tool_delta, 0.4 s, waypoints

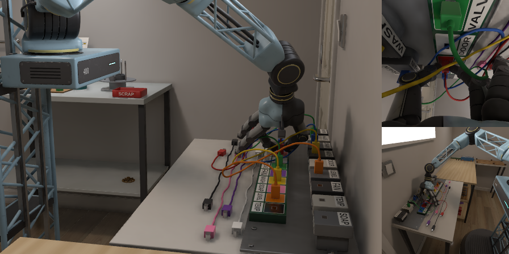R 242 343 1281, 11 84 53, -98 0 21, 14, tips 0 -20 175, 30 110 168, 0 18 178, -30 110 168. Base. Camera 394, 0 22 97, 100 0 0

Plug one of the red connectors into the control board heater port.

R501499499500500500516t500492501i500515489m500508501r500515488
